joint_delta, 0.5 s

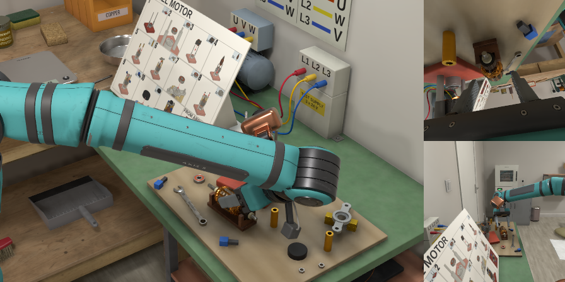R joints 25 7 101 37 107 -132, 605 -110 76, -23 73 -64, -95 -30 0, 63. Camera 175 -961 853, 33 76 -56, 92 -40 0

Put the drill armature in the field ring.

R500507527494468481500
